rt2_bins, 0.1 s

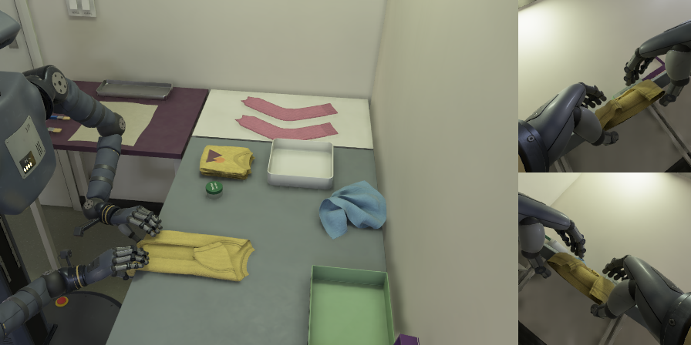R 372 -53 -5, 80 32 -51, 47 19 86, 68, tips 15 5 124, 21 88 125, 4 88 125, -13 89 122, -27 88 109. L 373 52 -4, 80 -33 -50, -47 19 -86, 68, tips 15 -6 124, 21 -89 125, 4 -89 125, -13 -89 122, -27 -88 109. Base. Camera 802 -962 1042, -8 79 -60, 99 11 1

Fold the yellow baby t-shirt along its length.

0 129 128 129 128 128 128 72 128 128 128 128 128 128 128 128 128 128 128 128 128 128 128 129 128 129 128 128 128 73 128 128 128 128 128 128 128 128 128 128 128 128 128 128 128 128 128 128
